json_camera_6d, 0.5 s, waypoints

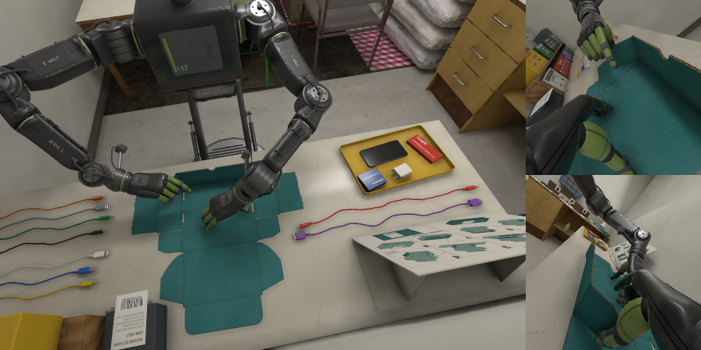R -265 58 807, 50 48 72, 86 -21 -46, 53, tips 14 1 125, 15 93 125, 6 44 74, -10 40 66, -22 40 59. L -112 121 803, 0 55 83, 98 -16 10, 96, tips 17 16 120, 21 -105 125, 4 -106 126, -13 -107 122, -28 -104 102. Base. Camera 755, -5 -52 -85
{"right": {"position": [-0.265, 0.058, 0.807], "rotation": [0.064, -0.852, 0.519, 0.863, -0.214, -0.458], "gripper": 0.053, "thumb": [0.014, 0.001, 0.125], "index": [0.015, 0.093, 0.125], "middle": [0.006, 0.044, 0.074], "ring": [-0.010, 0.040, 0.066], "little": [-0.022, 0.040, 0.059]}, "left": {"position": [-0.112, 0.121, 0.803], "rotation": [-0.192, -0.817, 0.544, 0.981, -0.161, 0.104], "gripper": 0.096, "thumb": [0.017, 0.016, 0.120], "index": [0.021, -0.105, 0.125], "middle": [0.004, -0.106, 0.126], "ring": [-0.013, -0.107, 0.122], "little": [-0.028, -0.104, 0.102]}, "base": [0.000, 0.000, 0.000]}

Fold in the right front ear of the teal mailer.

{"right": {"position": [-0.208, 0.035, 0.800], "rotation": [-0.074, -0.852, 0.519, 0.876, -0.305, -0.375], "gripper": 0.052, "thumb": [0.013, 0.001, 0.124], "index": [0.015, 0.093, 0.125], "middle": [0.006, 0.044, 0.074], "ring": [-0.010, 0.040, 0.065], "little": [-0.022, 0.040, 0.059]}, "left": {"position": [-0.111, 0.125, 0.823], "rotation": [-0.177, -0.834, 0.522, 0.983, -0.176, 0.051], "gripper": 0.096, "thumb": [0.018, 0.017, 0.120], "index": [0.021, -0.106, 0.124], "middle": [0.007, -0.112, 0.126], "ring": [-0.013, -0.107, 0.122], "little": [-0.028, -0.104, 0.102]}, "base": [0.000, 0.000, 0.000]}
